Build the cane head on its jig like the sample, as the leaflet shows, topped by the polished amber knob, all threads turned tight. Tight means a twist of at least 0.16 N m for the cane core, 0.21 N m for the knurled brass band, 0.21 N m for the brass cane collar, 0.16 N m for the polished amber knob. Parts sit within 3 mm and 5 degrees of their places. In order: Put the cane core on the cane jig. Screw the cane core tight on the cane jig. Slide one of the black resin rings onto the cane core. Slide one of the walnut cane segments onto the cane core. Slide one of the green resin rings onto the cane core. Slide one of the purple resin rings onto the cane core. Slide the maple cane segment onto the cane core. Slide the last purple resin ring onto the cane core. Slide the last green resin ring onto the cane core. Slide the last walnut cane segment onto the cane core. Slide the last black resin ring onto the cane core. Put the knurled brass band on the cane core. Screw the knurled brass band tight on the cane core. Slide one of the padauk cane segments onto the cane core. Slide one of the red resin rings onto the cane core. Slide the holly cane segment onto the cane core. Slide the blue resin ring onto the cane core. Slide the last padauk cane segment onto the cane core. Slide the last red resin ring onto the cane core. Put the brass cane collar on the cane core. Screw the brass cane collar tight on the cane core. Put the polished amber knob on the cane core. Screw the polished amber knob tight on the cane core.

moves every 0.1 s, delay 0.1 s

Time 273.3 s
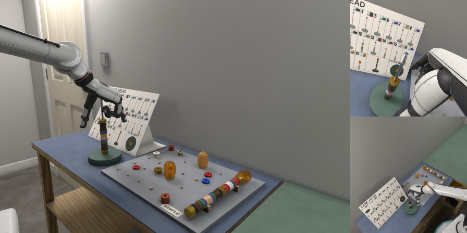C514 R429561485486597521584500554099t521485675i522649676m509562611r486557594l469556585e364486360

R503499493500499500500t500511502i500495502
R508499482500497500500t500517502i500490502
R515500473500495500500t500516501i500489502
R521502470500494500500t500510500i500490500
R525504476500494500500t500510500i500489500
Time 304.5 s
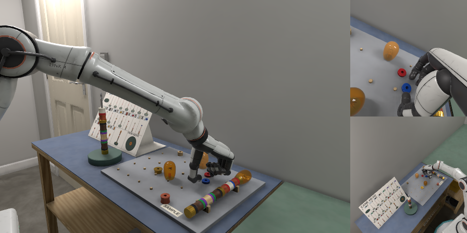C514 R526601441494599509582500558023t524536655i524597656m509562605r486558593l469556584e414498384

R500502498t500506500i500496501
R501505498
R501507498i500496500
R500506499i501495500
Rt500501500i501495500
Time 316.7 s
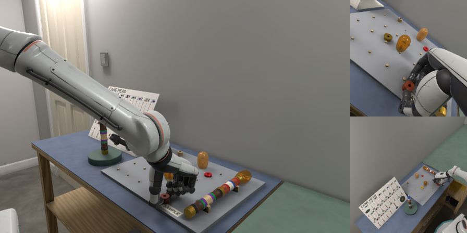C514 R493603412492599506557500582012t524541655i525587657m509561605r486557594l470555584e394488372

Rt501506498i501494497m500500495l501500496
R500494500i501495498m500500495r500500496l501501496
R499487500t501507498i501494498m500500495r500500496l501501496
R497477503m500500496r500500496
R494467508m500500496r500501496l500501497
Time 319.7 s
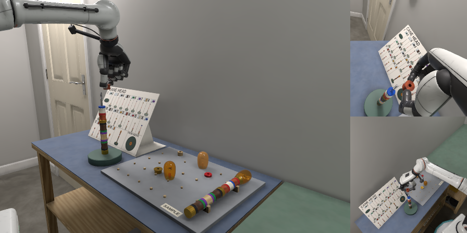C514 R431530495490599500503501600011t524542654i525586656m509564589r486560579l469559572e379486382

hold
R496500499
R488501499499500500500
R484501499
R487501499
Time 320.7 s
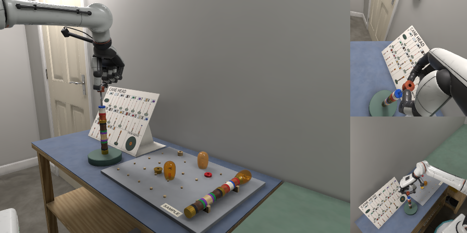C514 R425533495490599499503501600011t524542654i525586656m509564589r486560579l469559572e376485379

R499515499
R500521499
R500526498
R500524498
R500517498
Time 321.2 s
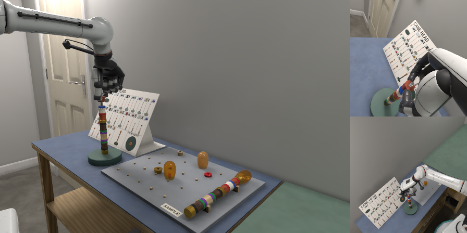C514 R425544495489599499503501600011t524542654i525586656m509564589r486560579l469559572e375485378

R500509499
hold
hold
hold
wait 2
R500500498
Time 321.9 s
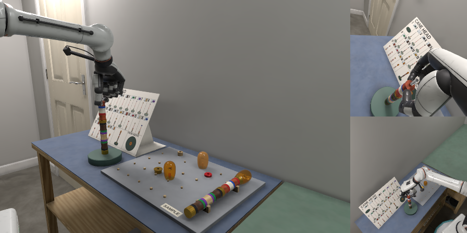C514 R425548495490599500503501600011t524543654i525585656m509564589r486560579l469559572e375485378

hold
R500500498
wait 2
Rt501503499i500497499
Rt500499500i500499500
Ri500501500
Rt500498500i500502500
Rt500498500i500502500
Rt500497500i500503500
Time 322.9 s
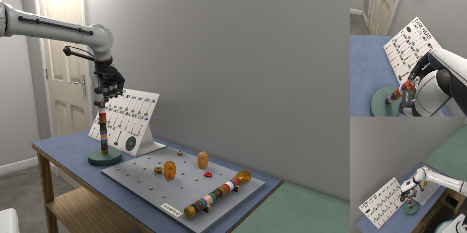C514 R425548495490599499503501600013t524541654i525588656m509564589r486560579l469559572e375485378

Rt499493500i499509500m500499506r500500504l501498505
Rt500496500m500499508r500498505l500498505
Rm500499508r500497510l501498508
Rm500500509l501499506
Rm500500508r500500505l500500504
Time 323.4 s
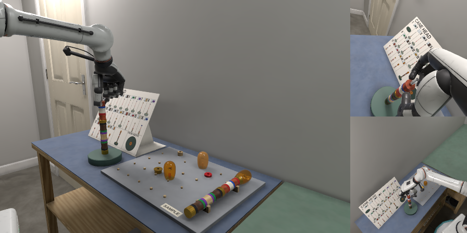C514 R425548495490599499503501600022t524536654i524597656m509562597r486558587l469557579e375485378

Rm500500506r500500503l500500502
R508500498r500500503l500500502
R521500496m500499501
R536503492500501500500r500500502l501500502
R548508486500502500500m500500501l501499501
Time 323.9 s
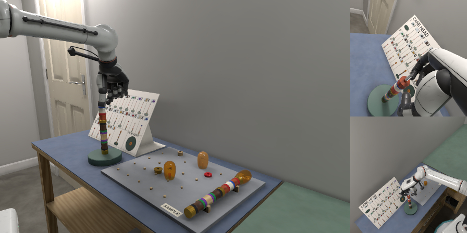C514 R431548494490599499504501600022t524536654i524597656m509562605r486557593l469556583e376485379

R554515480500504500500l501499501
R555519476500507500500
R552519475500508500500
R551520474500509499500
R552521473500510499500
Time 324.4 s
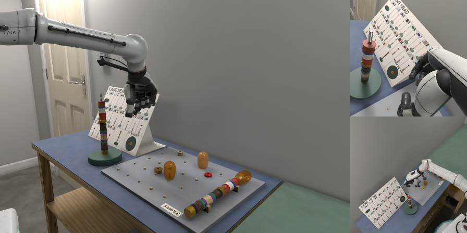C514 R461558483489599501514501599022t524536654i524597656m509562605r486557594l470555584e387488385

R553520473500511499500
R553520473500511499500
R551520474500511498500
R551520474500511498500
R552520474500511498500
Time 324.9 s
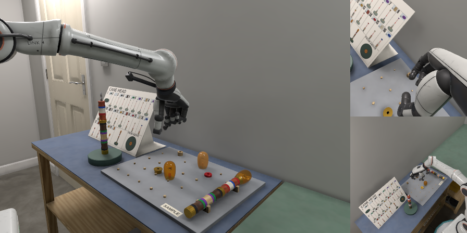C514 R491570470489599503534501594022t524536654i524597656m509562606r486557594l470555584e399491387

R551520475500510499500
R551520475500509499500
R551522475500509498500
R547523477500508498500
R537528481500505498500
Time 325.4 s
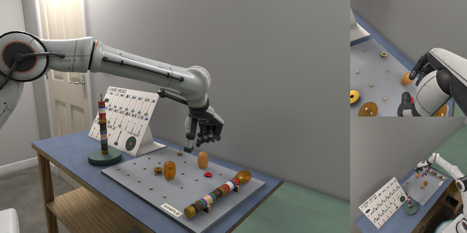C514 R520582457490599505550501586022t524536654i524597656m509562606r486557594l470555584e417500388

R524534488500503498500
R512535494
R503531499
R499521500
R499508501
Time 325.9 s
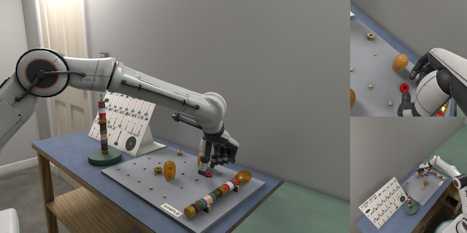C514 R530600452490599505553501584022t524536654i524597656m509562606r486557594l470555584e427508388

hold
hold
hold
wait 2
R498498500
hold
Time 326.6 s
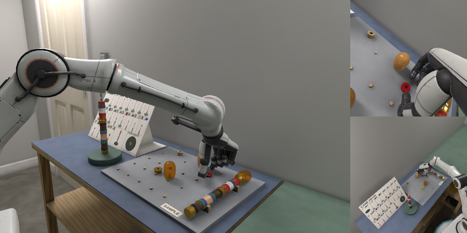C514 R530601452491599505554500584022t524536654i524597656m509562606r486557594l470555584e427508388

hold
hold
R500503500t500503500i500497500
R500507501t500505500i500495500
R500508501
R499506500t500503500i500495500
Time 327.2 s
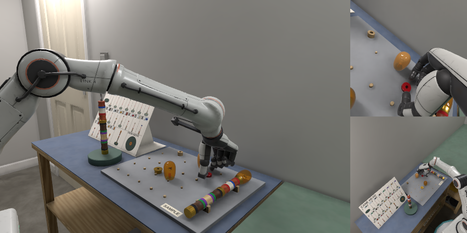C514 R530602453491599505554500584019t524538654i524595656m509562606r486557594l470555584e428509389

R499503499i501495500
Rt500502500i501495500
Rt500502500i501495500
Rt500503500i500495500
Rt500504500i500495500
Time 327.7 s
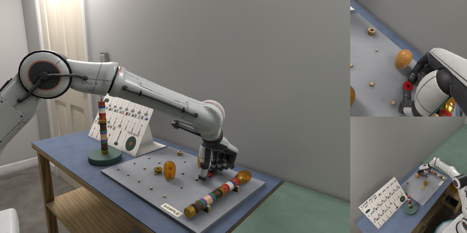C514 R530604453491599505554500584011t524542654i525588657m509562605r486557594l470555584e428509389

Rt500500499i500499499
R499498500t500502499i500497498m500500497r500500498l500500498
R499494500i501497498m500499495r500500496l500500496
R499486500t501504499i501496498r500500496
R499473500500498500500t501505499i501496499m500500495r500500496l501501496
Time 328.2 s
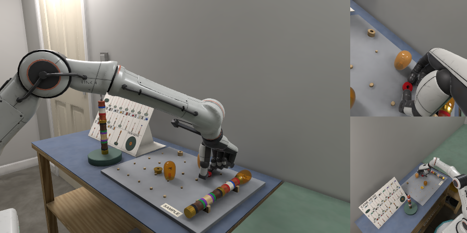C514 R530602453491599505554500584009t524543654i525585656m509562602r486557591l470555582e428509389

R497461501500497500500t501506499m500500495r500500496l501501496
R488454505500496500500t500507498i500495498r500500496
R476454510500494500500i501493497m500500496r500501496l500501497
R464458516500493500500t501507497m500500496r500501496l500501497
R455463520500492501500
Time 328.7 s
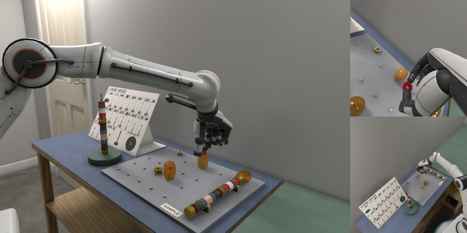C514 R523581456492600505547499588009t524543655i525585657m509562595r486558585l470557576e422504388

R451466522500491501500m500501496r499501497l500501497
R449467523500491501500
R449467523500491501500m500501497r499502498l500501498
R450467522499490502500m500502498r500502498l500501499
R449465522500490502500
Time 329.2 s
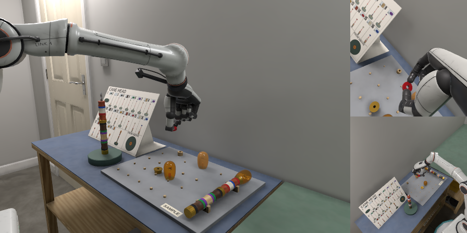C514 R495562468492600504532499595009t525543655i525585657m509563590r486559581l469559573e404493387

R450466522500491501500
R449466523500490501500
R450466522500490502500
R450466522500491502500
R449465522500492501500
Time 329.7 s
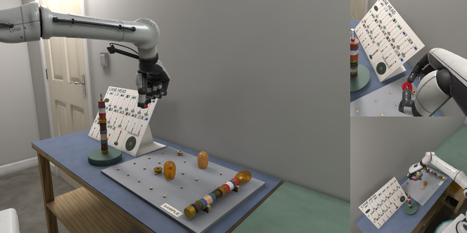C514 R468544479491600502515500599010t525543655i525585657m509564589r486560580l469559572e391489385

R449466523500493501500
R451469522500494502500
R453479521500496501500
R458491518500498501500
R465500515
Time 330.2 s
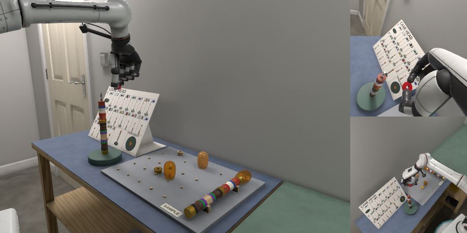C514 R441530491491600500504501600010t525543655i525585657m509564589r486560580l469559572e382487383

R474505510501499501500
R486504505
hold
hold
hold
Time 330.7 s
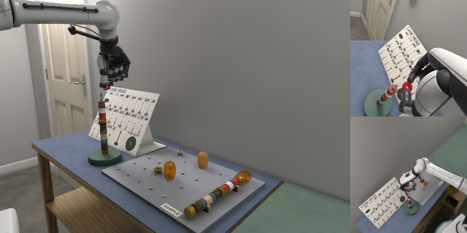C514 R431531495490600500503500600010t525543655i525585657m509564589r486560580l469559572e378486382

hold
hold
R501500498
hold
R500499498
Rt500508497i501494498r499501499
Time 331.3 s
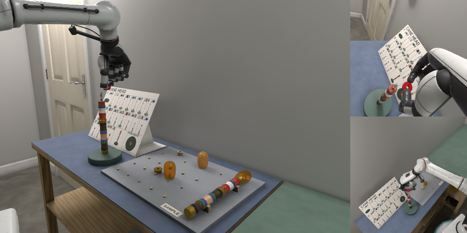C514 R432531494490599500503500600010t525543655i525585657m509564589r486560580l469559572e378486381

hold
hold
R497500500496500501500
R493501501492500503500
R490502502490500504500
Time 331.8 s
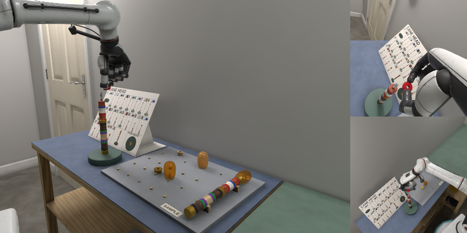C514 R431531494489599498503502600010t524544655i525585657m509564589r485561579l469559572e379486382

R489501502490500503500
R490501501494500502500
R491502500
R495503499
R498503499
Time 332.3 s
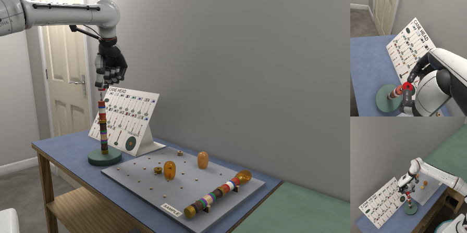C514 R426533495485598485503515599010t524544655i525585657m509564589r485561579l469559572e382487388

R500504498
R500506498
R500513499
R500520499
R500520499
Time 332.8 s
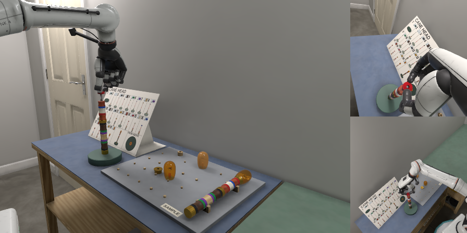C514 R425537495485598485503515599010t524544655i525585657m509564589r485561579l469559572e381487387

R500514499
R500508498
hold
hold
hold
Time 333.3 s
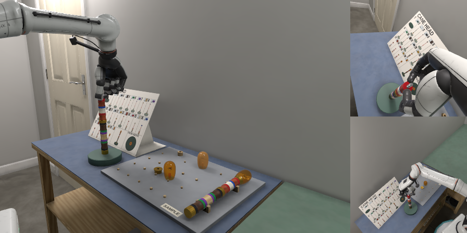C514 R425543495485598485503515599010t524544655i526585657m509564589r485561579l469559572e381487386

Rt501505498i500496499
Rt500501500i500499500
Rt500499500i500501500
Rt500498500i500502500
Rt500498500i500503500
Rt500497500i500503500
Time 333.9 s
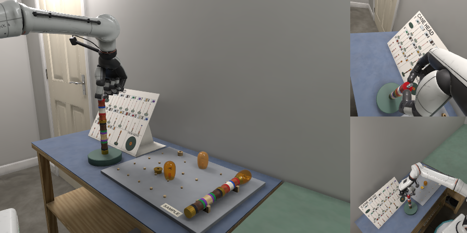C514 R425543495485598485503515599012t524542655i526586656m509564589r485561579l469559572e380487386

Rt500493500i499510501m500499504r500499502l500499502
Rt499489502i497516501m500499508r501495505l501496504
Rt499493500i498511500m500499508r500497508l500499506
Rt500498499i499504499m500500509r500499505l501499504
Rm500499508r500500504l500501506
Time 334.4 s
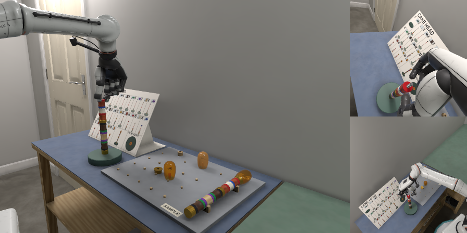C514 R425544495485598485503515599028t523532656i523600657m509563597r486557586l469557577e381487386

Ri500499500m500499507r500500503l501498506
Rr500500503
Rr500500503l501499503
R503500499r500500503
R514500497r500500503
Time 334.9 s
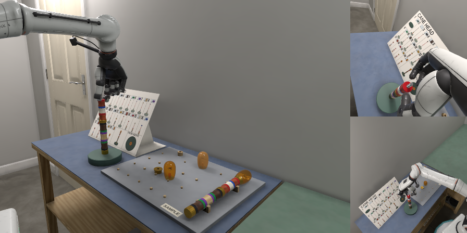C514 R425544495485598485503515599026t524533654i523599656m509562605r486557591l469555584e380487386

R527503494
R538510487501499499500
R544518480r500500501
R543525473502498498500
R537529470504496497500
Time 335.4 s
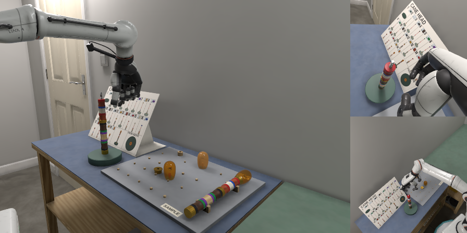C514 R444550489486598486502514599026t524533654i523599656m509562605r486557593l469555584e386488389

R536531468504496495500
R536531468504496495500
R537531468504496495500
R537531469504496496500
R536530470504496496500
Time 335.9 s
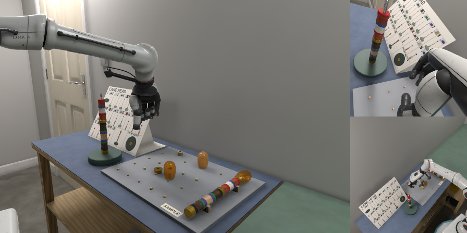C514 R466568473494600494494506600026t524533654i523599656m509562605r486557594l469555584e391489386

R534531471504496496500
R531533473503497497500
R525536478502498497500
R516537486501499498500
R507535492
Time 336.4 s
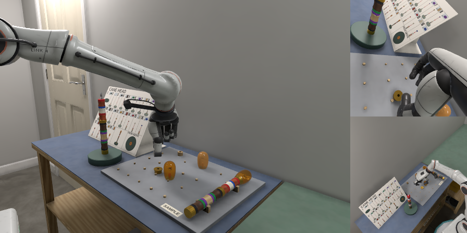C514 R484587460499600500489500599026t524533654i523599656m509562605r486557594l469555584e402492386

R502530497
R500521499
R499510500
hold
hold
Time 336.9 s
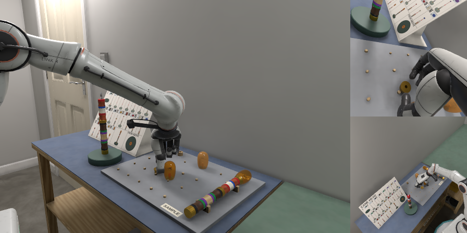C514 R485599459500600500489500599026t524533654i523599656m509562605r486557594l469555584e407495387

R499499499
hold
Rt500502500i500499500
R500502499t501506500i501495500
R499507499
R499510499t500505500i500495500
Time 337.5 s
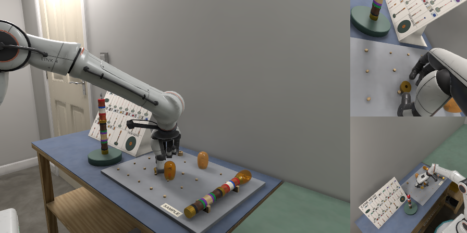C514 R485600459500600500489500599021t524537654i524596656m509562605r486557594l469555584e407495387

R499509500i500495500
R499505500i501495500
Rt500502500i500501500
Rt500498500i500499499
Rt500501500i500497499m500500499r500500498l501500499
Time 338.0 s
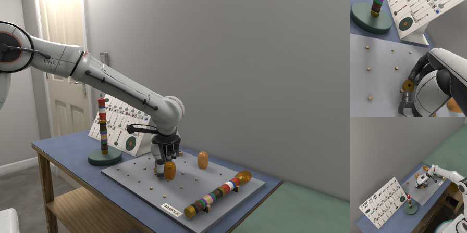C514 R485603459500600500489500599016t524540654i525593657m509562605r486557594l469555584e408496388

Rt500503499i501493498m500499495r500500496l501501496
Rt500505499i501493498r500500496
Rt501507499i501493498m500500495r500500496l501501496
R500497499i501493498m500500495r500500496l501501497
R499491499t501507498r500501496l501501497
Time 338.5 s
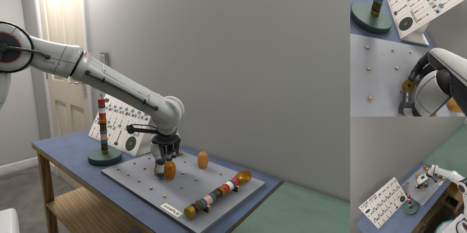C514 R485603459500600500489500599014t524541654i525590656m509561599r486557589l470557580e408496388

R497482502500499500500t501508498m500500496r500501496l500501497
R492473506500498500500m500500496r500501496l500501497
R484466514500493500500
R475461522500487500500t501508497i501493497m500501496r499501496l500501497
R470457528500484500500
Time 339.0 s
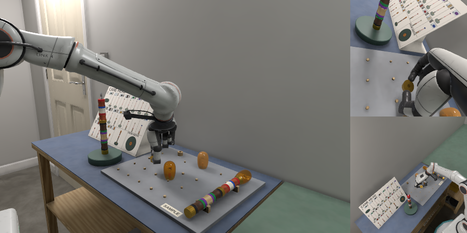C514 R480591463500600500481500598013t524541655i525589656m509561593r486558583l470558575e404494387

R468457528500483501500
R468457528500487501500i501493498m500502498r500502498l500501498
R468455528500492501500
R469455526
R469455525
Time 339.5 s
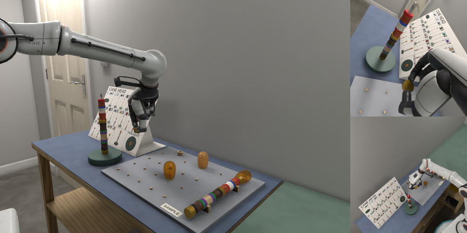C514 R462567479501600500459501591014t524541655i525589657m509564589r486560580l469560572e397491390

R469454525
R470455525
R469454526
R469455525
R471460521
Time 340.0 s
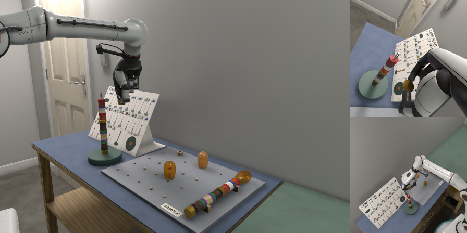C514 R445542493501600500459501591014t524541655i525589657m509564589r486560579l469560572e391490391

R475469516
R478482507
R479494499
R486499496
R494499497
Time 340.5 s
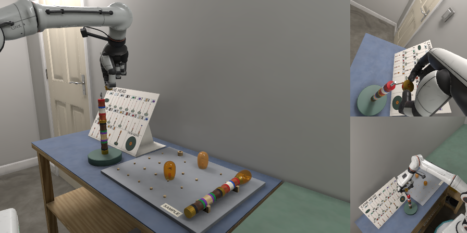C514 R431531498500600500459500591014t524541655i525589657m509564589r486560579l469560572e387489392

hold
hold
R492498496497500500500
R485498493494500500500
R485499493
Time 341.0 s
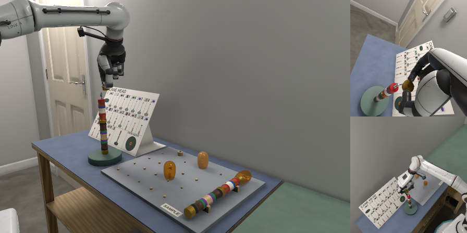C514 R429531497500600497459503591014t524541655i525589657m509564589r486560579l469560572e385489391

R490501494
R496502496
R498503498
R500504499
R500506499
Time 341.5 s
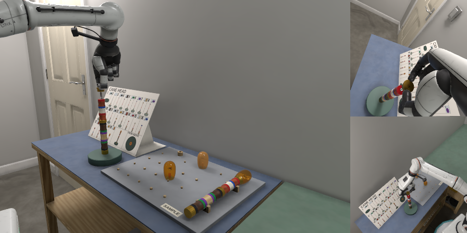C514 R425533495500600495459505591014t524541655i525589657m509564589r486560579l469560572e383488389

R500510499
R500512498
R500511498
R500509499500500500500
R499505499
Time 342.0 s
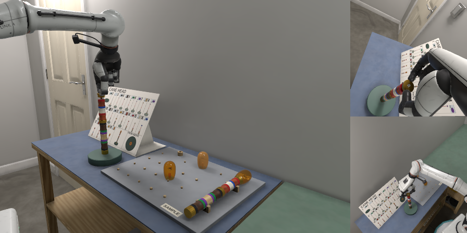C514 R425539495500600495459505591014t524541655i525589657m509564589r486560579l469560572e383487388

hold
hold
R500500499500506500500
R501500498500514500500
R501500498500523500500
